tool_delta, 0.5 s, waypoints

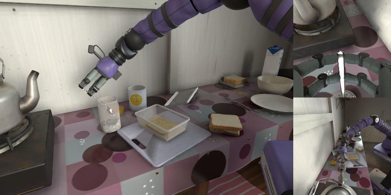R -226 213 594, -74 64 -20, -20 8 98, 7, tips 18 -13 130, 18 10 130, -18 10 130, -18 -11 130. Camera 374, -1 38 92, 100 3 0

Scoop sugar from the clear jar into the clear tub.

R525496517496474498493t500502499i500494497m500498500r500503498
